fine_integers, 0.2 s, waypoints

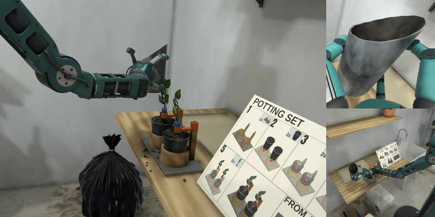R 749 108 1129, 97 24 4, 24 -97 1, 102, tips 0 -74 150, 46 27 153, -44 26 153. Base. Camera -69 -717 1367, 68 66 -32, 71 -70 7
74869,10801,112879,-20555,-2523,-21356,10236,0,-7392,15022,4632,2675,15269,-4419,2551,15302,0,0,0

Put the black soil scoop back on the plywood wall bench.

74875,10802,112169,-20549,-2508,-21356,8744,0,-4699,15220,3380,1923,15122,-3519,1751,15109,0,0,2
